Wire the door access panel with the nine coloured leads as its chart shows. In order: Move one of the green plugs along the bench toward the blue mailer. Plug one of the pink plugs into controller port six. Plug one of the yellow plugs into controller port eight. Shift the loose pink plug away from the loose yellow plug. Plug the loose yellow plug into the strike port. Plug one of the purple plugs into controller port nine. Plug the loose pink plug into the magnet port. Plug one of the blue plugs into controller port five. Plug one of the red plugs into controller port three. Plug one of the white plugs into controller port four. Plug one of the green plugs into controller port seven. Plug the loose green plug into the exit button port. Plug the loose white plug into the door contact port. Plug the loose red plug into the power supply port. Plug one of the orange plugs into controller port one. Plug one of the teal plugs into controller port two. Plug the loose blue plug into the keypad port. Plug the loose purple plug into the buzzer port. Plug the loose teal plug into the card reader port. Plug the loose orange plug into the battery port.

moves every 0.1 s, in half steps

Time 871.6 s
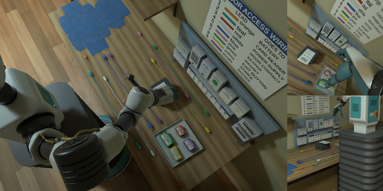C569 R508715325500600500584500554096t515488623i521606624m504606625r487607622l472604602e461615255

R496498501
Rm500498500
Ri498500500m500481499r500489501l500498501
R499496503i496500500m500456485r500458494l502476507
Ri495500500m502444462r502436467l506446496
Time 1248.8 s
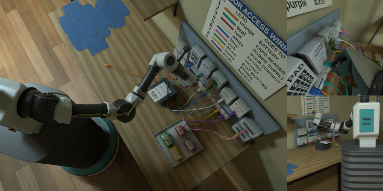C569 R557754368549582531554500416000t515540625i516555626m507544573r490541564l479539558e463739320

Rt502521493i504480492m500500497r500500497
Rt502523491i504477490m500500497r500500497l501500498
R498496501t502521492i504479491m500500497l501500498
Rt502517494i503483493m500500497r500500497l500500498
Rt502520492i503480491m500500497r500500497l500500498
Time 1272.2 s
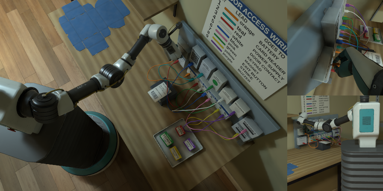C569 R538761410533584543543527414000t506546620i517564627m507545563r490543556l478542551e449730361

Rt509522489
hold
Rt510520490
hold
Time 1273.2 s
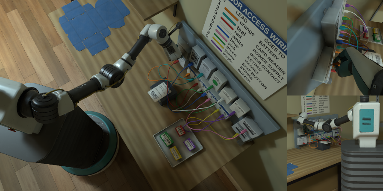C569 R538761410533584543543527414000t505547619i517564627m507545563r490543556l478542551e449730361

R489496498t511521490
R487496494
R486496492t511520490
R486494492499496498500t515513495i501484494
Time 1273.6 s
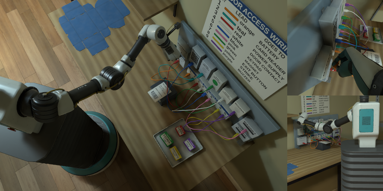C569 R536760410533584543544527415000t498548617i518551624m507545563r490543556l478542551e449733359

R485494495499492496500t517501503i500491497
R489494500499494496500
R493494498i500491497
R496494500t516509499i501488495
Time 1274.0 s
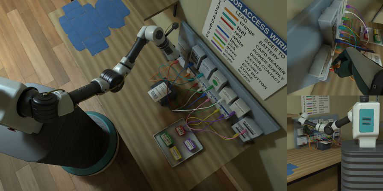C569 R535760410533584544547526416000t503538623i517555626m507545563r490543556l478542551e449736358

Rt513513497i501488496
Rt510515496
hold
hold
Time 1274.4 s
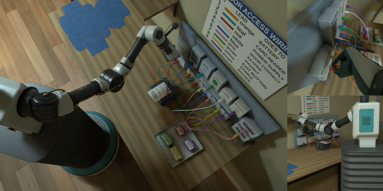C569 R535760410533584544547525416000t504537623i516557626m507545563r490543556l478542551e449736358

Rt508514496i502486494
hold
R495494498t507513497i502487495
R484490493t507512497i502489496
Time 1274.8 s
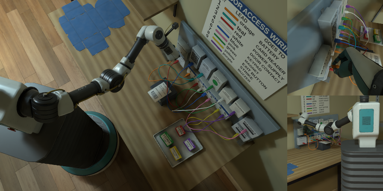C569 R534760409533584544547526416000t503537623i517556626m507545563r490543556l478542551e449736357

R469486491499498498500
R450484487499492496500t508511498i501490497
R431484488498484494500t508510498i500491497
R414486493496468489500t508511498
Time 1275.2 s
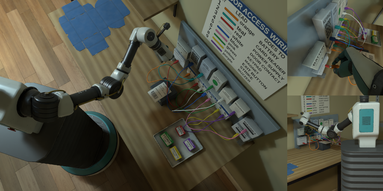C569 R524757407532583545555523419000t504538623i517556626m507545563r490543556l478542551e447744352

R405492498496452484500t507512497i501488496
R399508505495442482500t507514496i502486495
R398524509495440482500t506516495i502484494
R401542515494440485500t506517494i502484493
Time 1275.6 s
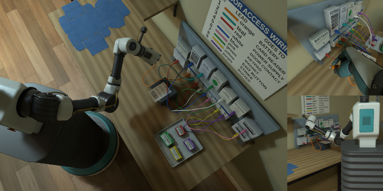C569 R504760409523581553583512446000t501539622i517555626m507545563r490543556l478542551e439759338

R401558517495438487500t507518494i503483492
R402570518496440489500t509515496i503485494
R406578517498440490500t511515496
R410586516499442492500t517511498
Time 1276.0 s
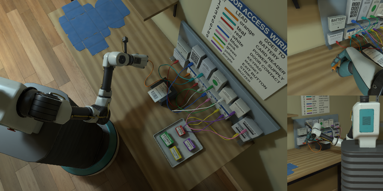C569 R484776413506582557599503485000t499545620i520550624m507545563r490543556l478542551e427770324

R415592513500444494500i499488494
R432584511500456496500t517511498
R450572509501466497500
R468556506501478497500
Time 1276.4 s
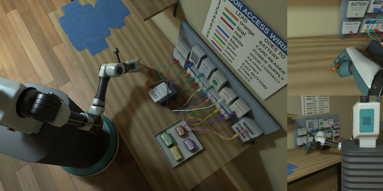C569 R471792415492582556599500514000t498542620i517550624m507545563r490543556l478542551e417774314

R480544503501486497500t518512498i502490495
R486532503t518507500i501495498
R493522503500496500500t514505501i500498500
Rt515499503i499503501m500499503r500499502l500499501
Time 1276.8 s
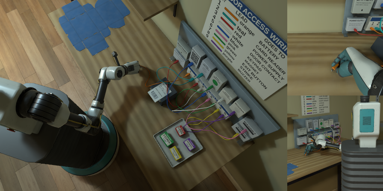C569 R469797415490582556598498519000t498543620i518552625m507545563r490543556l478542551e415775312

R498514501499500503500t511491503i498509501m500498507r500498506l501498505
Rt510486503i498511500m500500508r500499506l500499506
R497512503t511485503i498508499m500500508r500499504l500499504
Rt512485503i498505499r500500502
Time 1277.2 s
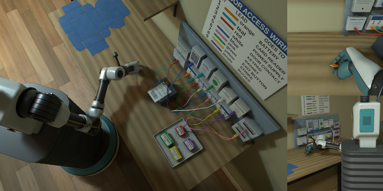C569 R469798415489582556598499519005t511535622i515565625m507544572r490541562l478540556e415775312

Rt511486503r500500502l500500502
Rt508488502i500501500m500500501r500500502
Rt501497501r500500502
Rt496503500r500500502l501500501
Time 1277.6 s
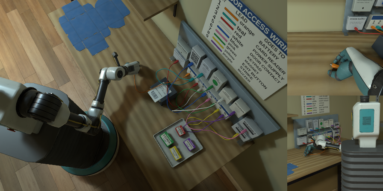C569 R468798415490582556598499519017t519523625i515566625m507544574r490541564l478540558e415775312

R498500501t495505499i500499500
Rt497504499r500499501
Rt498505499r500499501l500499501
Rt499510498i501492498m500500498r500499499l500499499
R500500496500504500500t500516496i502486496m500500497r500500497l500500497
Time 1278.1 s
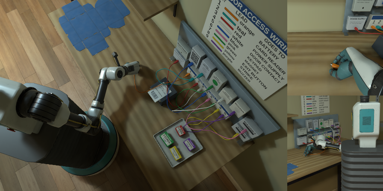C569 R468798415489582556598500519010t517529624i516564625m507544574r490540566l479539559e414775312

R503498490500508500500t500516495i502485495m500500497l501500497
R503496486500510500500m500500497r500500497l501501497
R503496486498510501500t499505499i500495499m500500497r500500497l501501498
R501498491498508501500t499499500i500499500m500500497l500501498
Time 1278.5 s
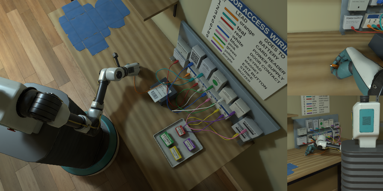C569 R469799413492582557599500513001t516535623i516559624m507544570r490540562l479540555e414775310

R500500496t500499501i500501501m500500497r500500497l500500498
R499502498500502500500t500498501i500502501m500500497r500501498l500500498
Rt500500501i500500501m500500499l500500499
Rt499501500i500499500r500501500l500500501
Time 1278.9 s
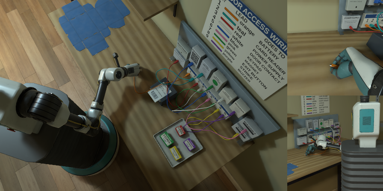C569 R470799412493582557599500511003t517534624i516560625m507544566r490541559l479540553e414775310

Rm499500501r500500501
Rt499506498i500494498
Rt499511497i501489497m500500499r499501499l500500499
Rt500514495i502486495m500500498l500501498
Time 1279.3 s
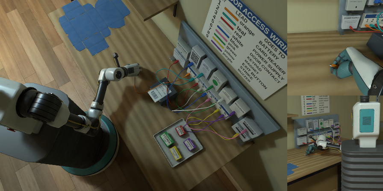C569 R470799412494582557599500511001t516535623i516559625m506544566r490542559l478540554e414775310

Rm500500497r500501498
Rt500514496i502486495m500501498r500501498l500501498
Rm500501498r500501498
hold
R498498501500500500500
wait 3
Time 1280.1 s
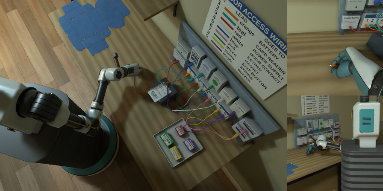C569 R470798412493582557599500511002t516535624i516559625m506545563r490543556l478541551e414775310

R498498501
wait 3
Rt500512496i502487495r500500499
Rt500506498i501494498
Rt500499500i500501500r500500501
Rt500497500i500503500r500500501
Rt500496500i500504500
Rt499490500i499509500m500500502r500500502l500499501
Rt499489500i499510500m500499506r500500504l501497503
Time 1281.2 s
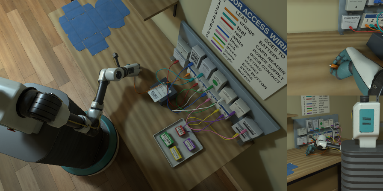C569 R470799412493582557599500511010t516529624i516565625m506545564r490543558l478541552e414775310

Rt498489501i499511501m500499505r500498506l501498505
Rt498492501i499508501m500497505r500499504
Ri499506501m500500506r500498505l500500506
R498500501t499505499i500497499m500500505l500500504
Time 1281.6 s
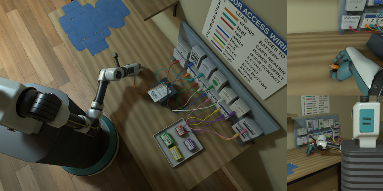C569 R470798412494582557599500511022t516522624i515573625m507543572r490541564l479539558e414775310

R499498498t500513498i501489498m500501501r500499500l500500501
R499496492t501520496i502482496m500500497r500500497l501500497
R501494487t501517496l501501497
R501496487t499492502i499506502m500500502r500500502l500500502
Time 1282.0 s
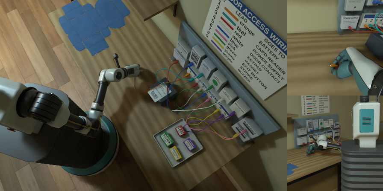C569 R470798410493582557599500511001t516536622i516561623m507543570r490540562l479539556e414775309

R499496492500498500500t499486503i499510503m500500502r500500502l500500502
R499496496t499485502i499511502r500500502
Rt500494500i500504500m500500502r500500502l500500501
Rt500500499i499500500
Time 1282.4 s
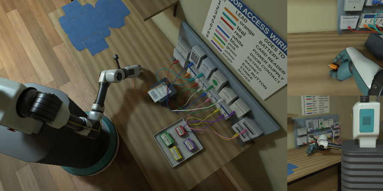C569 R470798409493582557599500512019t515523624i515571625m507543574r490540566l478539559e415775307

Rt500502500i500498500r500500501
R497498499500502500500t500502500i500499500
R498500494500506500500t500507499i501495499m500500499r500500499l501500499
R497500493500510500500t500504500i500495500m499500500r499500500l501500500
R498502494t500504500r499500500
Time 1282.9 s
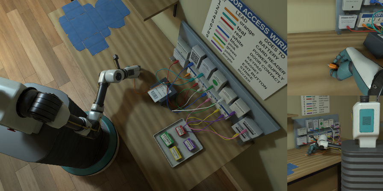C569 R470798409495582557600500508012t515528624i516567625m507543573r490540566l479539559e414775307

R497502499t500501500i500498500r500501500
Rt500508499i501491498m500501498r500500498l500500498
Rt501514496i502485495m501500497r500500497
R498502501t501516495i502485495r500500497l501500497
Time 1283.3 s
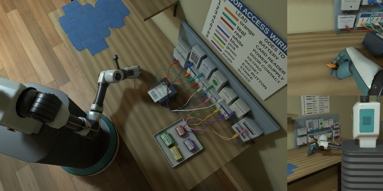C569 R470799408495582557600500507003t516534623i516559624m506544572r490540564l479539558e414775307

Rt500512496m500500497r500500497l501501497
Rt500510497i501491497m500500497r500500497
Rt500511497i502490497m500500497r500500497l500500498
Rm500500497r500500497l500500498
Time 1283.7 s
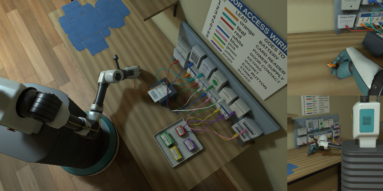C569 R470799408495582557600500507001t517535623i516558624m507543569r490540561l479540555e414775307

Rt500512496i502488496m500500497l500500498
Rm500500497r500501497l500501498
hold
Rm500501498l500501498
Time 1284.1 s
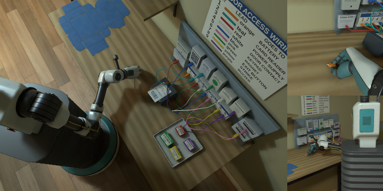C569 R470799408495582557600500507000t517535623i517558624m507543565r490541558l478540553e414775307

R499494503t500517494i502483493m500501498r500501499
R500478504500504500500t501522491i504478490l500501499
R503456507500506500500i504479491m500501499r500501499
R511432506500510500500t501514495i503486495m500501499r500501499
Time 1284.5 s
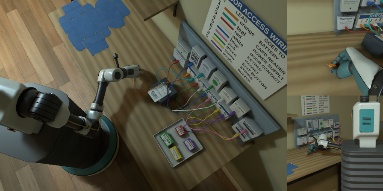C569 R471795409496582557600501505000t516536623i516558624m507545563r490542557l478542551e414775309

R524414501501516504500t500508498i501492498
R541398495503524507500r499501499
R555390487506530510500i501491497
R567392480506532510500t501509497
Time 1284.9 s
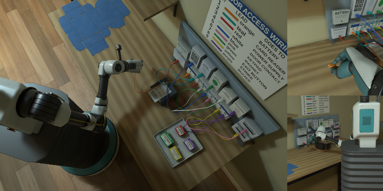C569 R478776408502580559599505490002t515535623i516558624m507545562r490543556l478542551e425772314

R575398478507534512500
R586408478504540511500t501510497i501490497
R597422480502546512500
R607442482502550512500
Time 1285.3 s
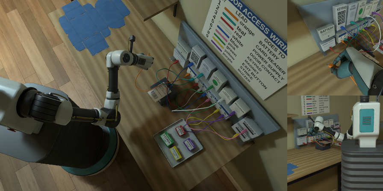C569 R496759404511579561592514464002t516535623i516558625m507545562r489543556l478542551e444760319

R609460488502552512500
R602484497502554512500t501510497i502489496
R592502505502554510500t502513496i503486495
R580518512503548507500t502516494i503483493
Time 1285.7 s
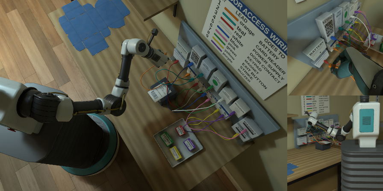C569 R519754403526579555571523434002t516535623i516558625m507545562r489543556l478542551e450751334

R567524517502540506500t502519493i503481492
R550526517501528502500t502522491i503478490
R534522515500518500500t503524490i505476489
R521516509501512497500
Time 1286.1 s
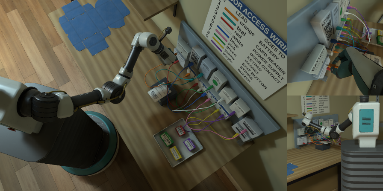C569 R531760406535580549555525420001t515536623i518558625m507545562r489543556l478542551e449745347

R511508506t503519493i502480491
Rt502512497i502489496
R498498501500500500500t502510497i501490496
R497496499i500490496
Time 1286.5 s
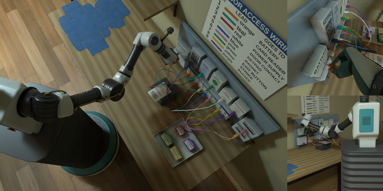C569 R532761407537579549552526419002t516535624i516558625m507545562r489543556l478542551e448744349

hold
hold
hold
hold
R499494496
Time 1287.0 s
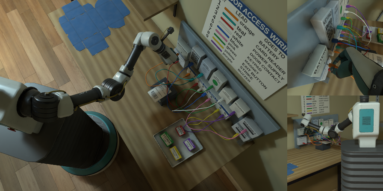C569 R533761407537579549552526419002t516535624i516558625m507545562r489543556l478542551e448744349

hold
hold
R497496497
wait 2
R500496500500502500500
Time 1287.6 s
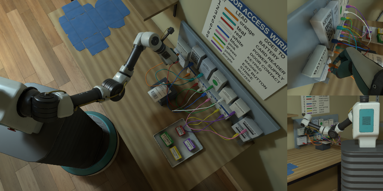C569 R533761406537579549552526419002t516535624i516558625m507545562r489543556l478542551e449744349

R503496503499502503500
R507496506499502503500
R507496506
R506496504
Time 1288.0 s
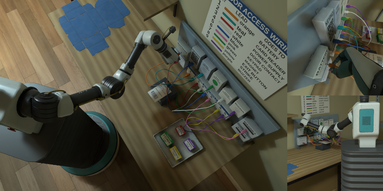C569 R534761407536580547551526418002t516535624i516558625m507545562r489543556l478542551e449742351

R506494504501502502500
R506496504503504503500
R505494507503506503500
R502496506t502513496i502486495
